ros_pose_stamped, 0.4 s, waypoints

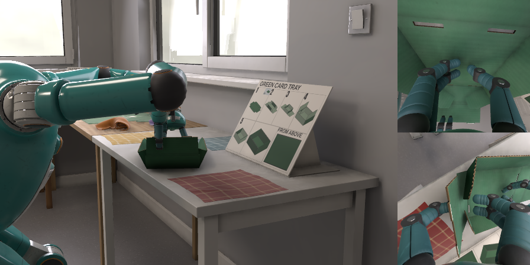R 464 -52 89, 9 31 -95, 31 90 32, 30, tips 0 -24 129, 12 23 131, -12 23 131. L 562 110 25, -14 -44 -89, 95 -30 0, 12, tips 0 15 145, 12 -14 146, -12 -14 147. Base. Camera 65 -1405 365, 36 92 -17, 93 -36 -1
right_pose: {position: {x: 0.4641, y: -0.0522, z: 0.0895}, orientation: {x: 0.163, y: 0.973, z: 0.160, w: 0.020}}
right_gripper: {position: 0.0302}
right_thumb: {thumb_x: 0.0000, thumb_y: -0.0242, thumb_z: 0.1293}
right_index: {index_x: 0.0115, index_y: 0.0228, index_z: 0.1308}
right_middle: {middle_x: -0.0115, middle_y: 0.0234, middle_z: 0.1309}
left_pose: {position: {x: 0.5619, y: 0.1100, z: 0.0248}, orientation: {x: 0.783, y: 0.574, z: -0.192, w: 0.143}}
left_gripper: {position: 0.0117}
left_thumb: {thumb_x: 0.0000, thumb_y: 0.0149, thumb_z: 0.1454}
left_index: {index_x: 0.0115, index_y: -0.0140, index_z: 0.1463}
left_middle: {middle_x: -0.0115, middle_y: -0.0137, middle_z: 0.1467}
base: {forward: 0.0000, left: 0.0000, turn_left: 0.000}

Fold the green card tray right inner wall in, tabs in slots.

right_pose: {position: {x: 0.4671, y: -0.0499, z: 0.0904}, orientation: {x: 0.164, y: 0.974, z: 0.156, w: 0.019}}
right_gripper: {position: 0.0283}
right_thumb: {thumb_x: 0.0000, thumb_y: -0.0222, thumb_z: 0.1292}
right_index: {index_x: 0.0115, index_y: 0.0226, index_z: 0.1309}
right_middle: {middle_x: -0.0115, middle_y: 0.0232, middle_z: 0.1309}
left_pose: {position: {x: 0.5612, y: 0.1102, z: 0.0147}, orientation: {x: 0.783, y: 0.574, z: -0.193, w: 0.143}}
left_gripper: {position: 0.0153}
left_thumb: {thumb_x: 0.0000, thumb_y: 0.0147, thumb_z: 0.1454}
left_index: {index_x: 0.0115, index_y: -0.0210, index_z: 0.1503}
left_middle: {middle_x: -0.0115, middle_y: -0.0138, middle_z: 0.1467}
base: {forward: 0.0001, left: 0.0000, turn_left: 0.000}
